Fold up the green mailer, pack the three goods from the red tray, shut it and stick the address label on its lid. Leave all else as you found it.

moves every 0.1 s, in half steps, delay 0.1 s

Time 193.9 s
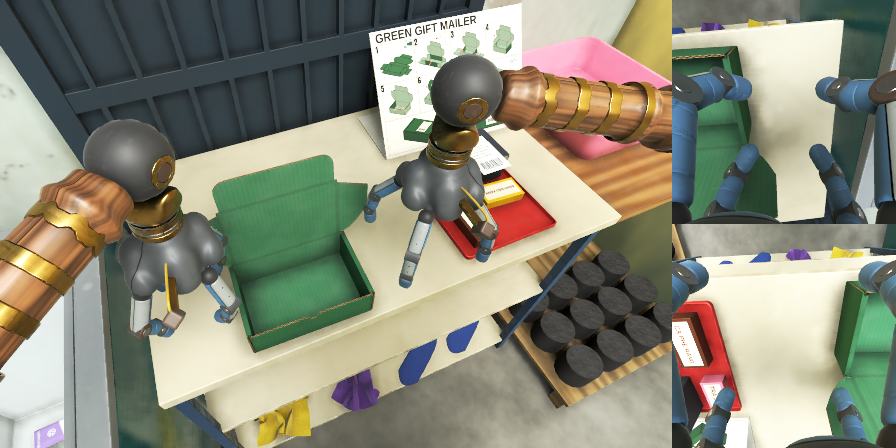C552 R537639357499600500409499542181t500399679i600500679m500600679r400500679e640579345 L439638324494600500454497411090t500555679i555500679m500445679r445500679e417571223

R533500538492496506500e529504491 L465472505513540481500
R533500538493496508500e527502492 L468474506513542481500
R531500538494498507500 L469474505516540482500
R531500538494496507500 L469474505516540482500
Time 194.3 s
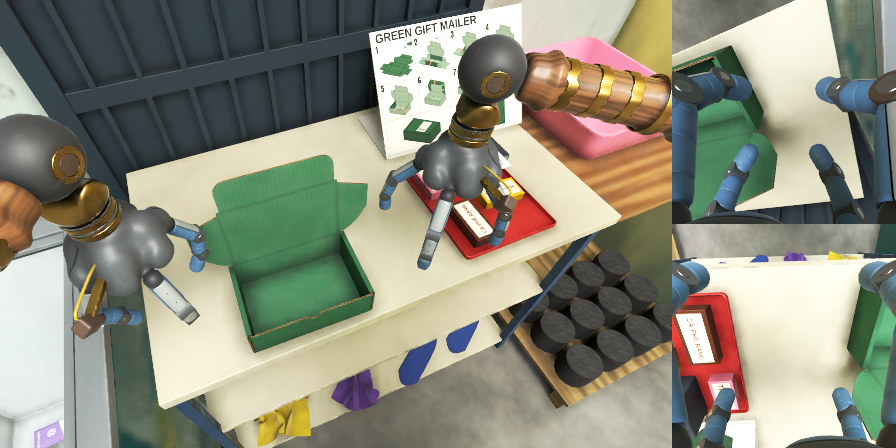C552 R544639365495600494408497539180t500400679i600500679m500600679r399500679e648580343 L432631326509599509430513429090t500555679i555500679m500445679r445500679e414570216

R531500538494496507500 L468474506515540480500
R531498538494498505500 L468476508513540481500
R533500538494498505500 L468476508514540483500
R533500538494496507500 L468476508516540482500
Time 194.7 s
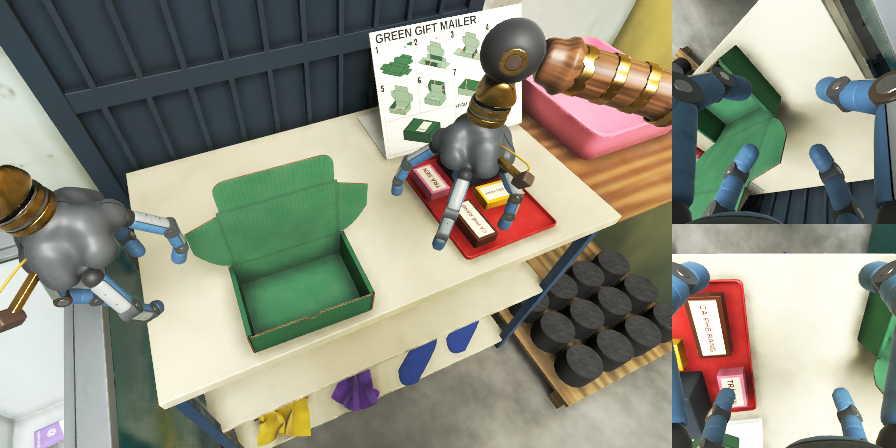C552 R550638374490599489407495537180t500400679i600500679m500600679r399500679e653580341 L425626328528595514415531456090t500555679i555500679m500445679r445500679e414571214

R532498536494496507500 L470476507516540482500e508484536
R525498530495498504500 L478480506513534485500
R513500514 L489488501
R503500501500500500500 L497496499
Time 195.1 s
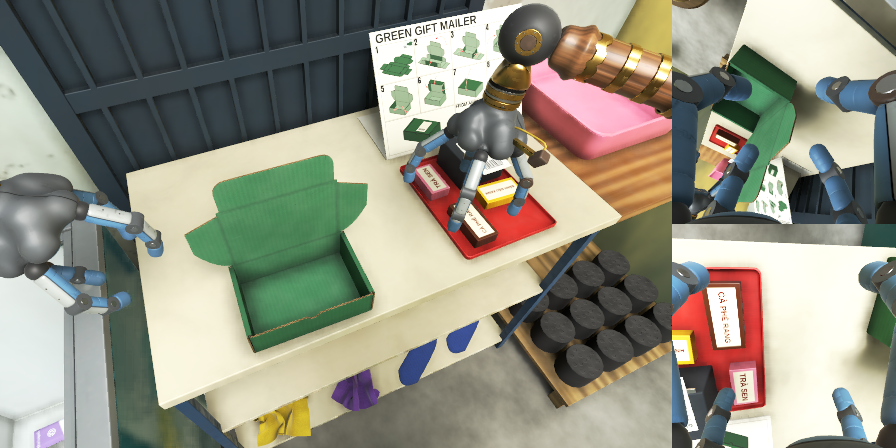C552 R557639382486598483407492535180t500400679i600500679m500600679r399500679e656581340 L419621330545589513412546487090t500555679i555500679m500445679r445500679e415569219

R501498497
L501498497500500500500
hold
hold
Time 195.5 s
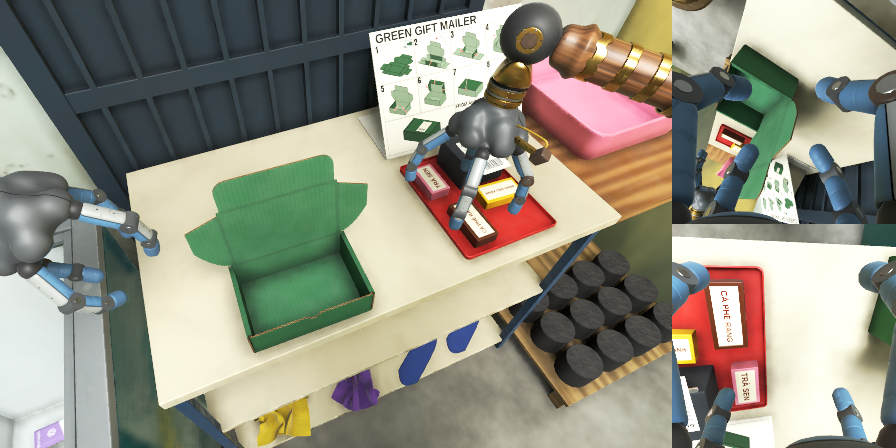C552 R557639383486598483407492535180t500400679i600500679m500600679r399500679e656581340 L419620330545588513412547488090t500555679i555500679m500445679r445500679e415569220

hold
R501498497
R501496497 L500498496
L499498494
hold
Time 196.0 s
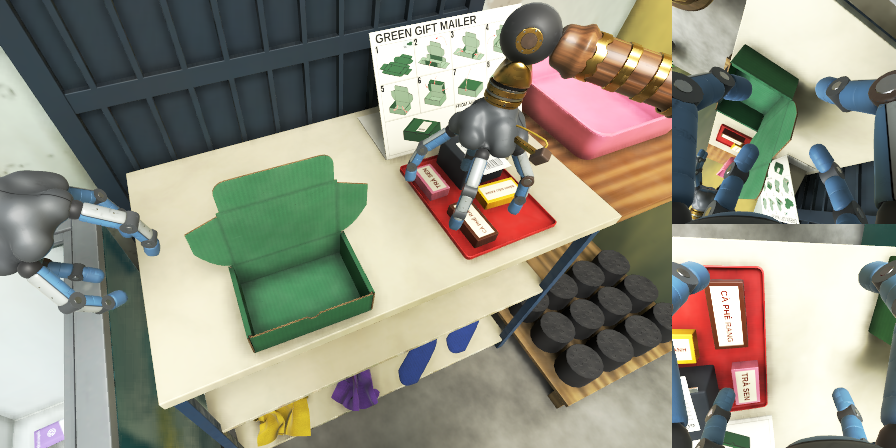C552 R557639383486598483407492535180t500400679i600500679m500600679r399500679e657581340 L419620330545588513412546488090t500555679i555500679m500445679r445500679e415569220

hold
hold
R502532499500502500500e495510498
R503564501500504500500e492524493
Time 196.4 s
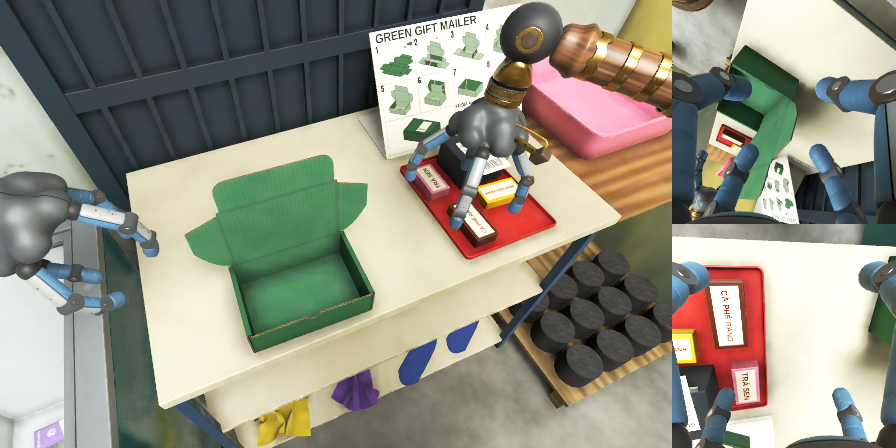C552 R557639383486598483407492535180t500400679i600500679m500600679r399500679e656581340 L419620330545588513412547488090t500555679i555500679m500445679r445500679e415569220

R503572503501504502500e490534489
R501566502501504502500e489532490
R502554499
R501544497
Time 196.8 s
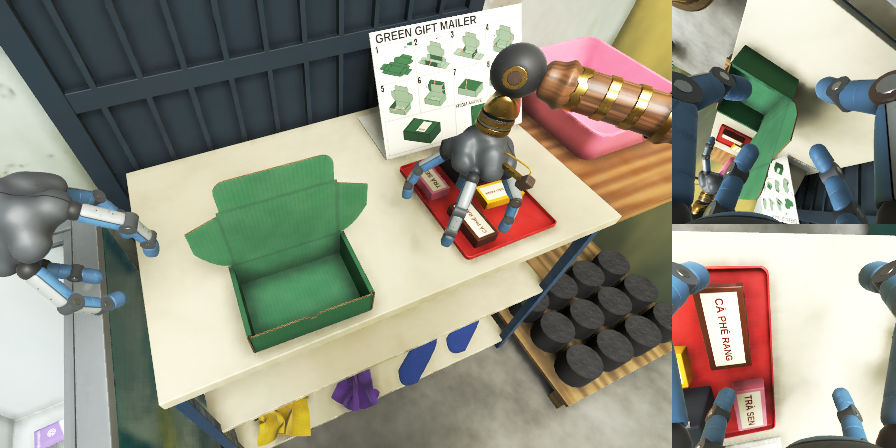C552 R557655384485597483408492538180t500400679i600500679m500600679r399500679e656587338 L419620330545588513412546488090t500555679i555500679m500445679r445500679e415569220

R501536497
R501530497
R499528498
R499526498
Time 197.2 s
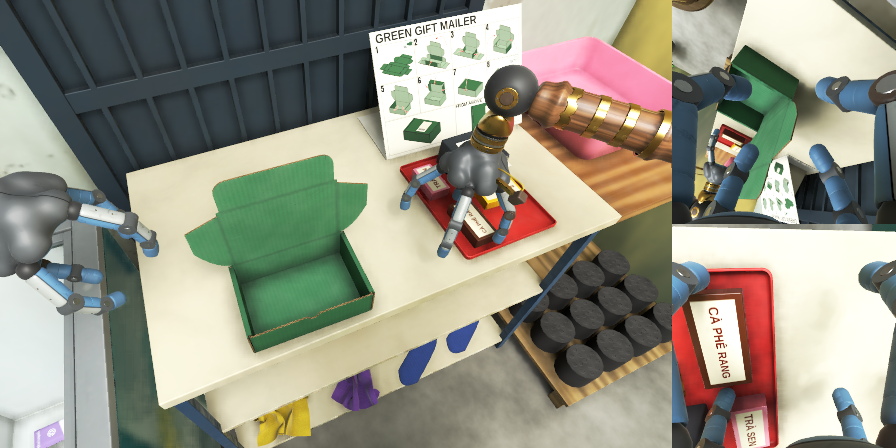C552 R558662383485597483408492538180t500400679i600500679m500600679r399500679e655591336 L419620330545588513412546488090t500555679i555500679m500445679r445500679e415569220

R501516497
hold
hold
hold
